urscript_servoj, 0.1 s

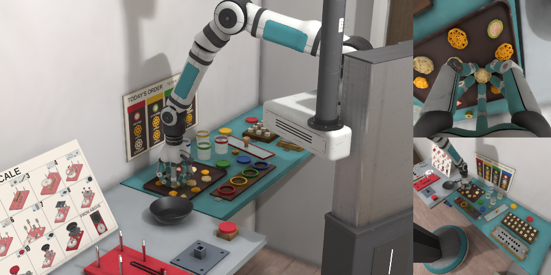R joints -31 68 85 0 27 -7, 542 292 21, 0 0 -100, 79 62 0, 33, tips 0 -25 146, 23 -7 146, 14 20 146, -15 20 146, -22 -7 146. Torso joints 835. Base. Camera -1065 1154 971, 78 -48 -40, -53 -85 -1
servoj([-0.5420, 1.1929, 1.4774, 0.0063, 0.4670, -0.1283])
rq_move(201)
set_thumb([0.000, -0.025, 0.146])
set_index([0.023, -0.007, 0.146])
set_middle([0.014, 0.020, 0.146])
set_ring([-0.015, 0.020, 0.146])
set_little([-0.022, -0.007, 0.146])
set_torso([0.835])
set_base([0.000, 0.000, 0.0000])

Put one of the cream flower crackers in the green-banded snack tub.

servoj([-0.5417, 1.1790, 1.4867, 0.0063, 0.4716, -0.1285])
rq_move(225)
set_thumb([0.000, -0.023, 0.144])
set_index([0.019, -0.006, 0.145])
set_middle([0.012, 0.017, 0.144])
set_ring([-0.013, 0.017, 0.144])
set_little([-0.020, -0.006, 0.144])
